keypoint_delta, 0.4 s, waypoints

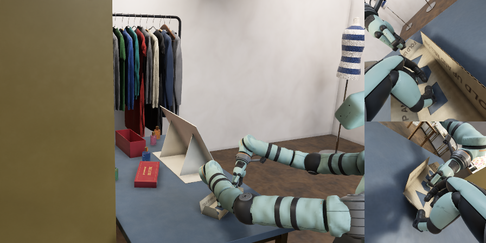R 258 680 1417, -8 99 -12, -53 -15 -84, 10, tips 14 22 90, 15 55 91, 5 36 62. L 187 711 1313, 0 100 0, -53 0 -85, 4, tips 15 -26 90, 16 -49 91, 5 -37 53. Base. Camera 707, 1 27 96, 100 -3 0

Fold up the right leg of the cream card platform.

R490502487484496470491491480t501505499i499500500m500500500 L500502501503500503498501495t501495498i500504498m500500500 B500500500
